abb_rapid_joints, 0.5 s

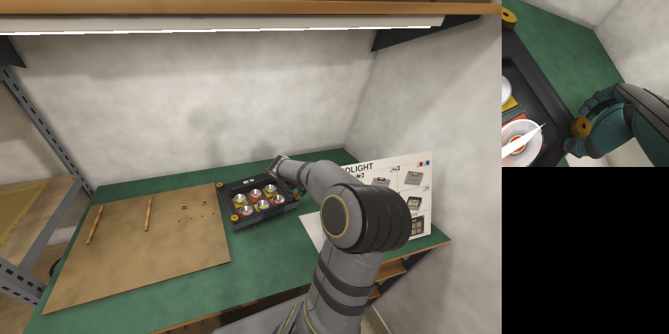R joints 56 17 46 111 -59 54 94, 456 -191 77, -2 -1 -100, 31 -95 0, 38, tips 13 13 105, 18 64 106, 4 65 105. Torso joints 494. Base. Camera 21 132 619, 75 -24 -62, -31 -95 0
MoveAbsJ [55.8,16.5,45.9,110.7,-58.5,53.7,93.6], vmax, fine, tool0;
g_MoveTo 38.4;
Set_thumb [13.1,13.5,104.5];
Set_index [18.3,64.3,105.6];
Set_middle [3.5,64.5,105.3];
Set_torso [494.4];
Set_base [0.0,0.0,0.0];

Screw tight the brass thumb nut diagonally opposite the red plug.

MoveAbsJ [56.8,17.1,45.4,109.6,-58.4,52.0,92.6], vmax, fine, tool0;
g_MoveTo 40.1;
Set_thumb [13.2,12.7,104.5];
Set_index [18.4,64.7,105.8];
Set_middle [3.6,64.8,105.4];
Set_base [-0.1,-0.2,0.0];
